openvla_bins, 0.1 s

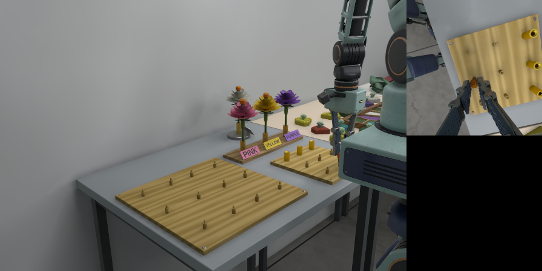R 406 41 1149, 4 95 32, -67 -21 71, 17. Base. Camera 475, -4 -95 -32

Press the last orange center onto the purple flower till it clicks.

128 123 126 128 128 128 16 128 128 128
